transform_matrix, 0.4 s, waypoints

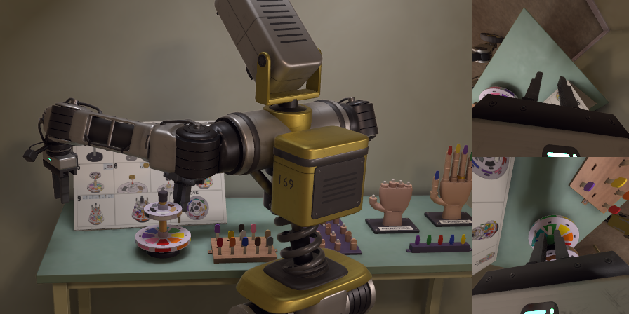R 441 20 111, -5 17 -98, -96 -26 1, 16. L 581 300 152, 0 0 -100, 100 3 0, 32. Base. Camera -931 851 774, 76 -57 -31, -59 -81 3
right matrix: 0.258 -0.965 -0.051 0.441 -0.950 -0.263 0.166 0.020 -0.174 0.005 -0.985 0.111; gripper: 0.016
left matrix: -0.029 1.000 0.000 0.581 1.000 0.029 -0.004 0.300 -0.004 0.000 -1.000 0.152; gripper: 0.032
base: 0.000 0.000 0.000

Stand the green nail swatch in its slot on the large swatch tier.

right matrix: 0.259 -0.965 -0.045 0.442 -0.950 -0.263 0.168 0.020 -0.174 0.000 -0.985 0.100; gripper: 0.014
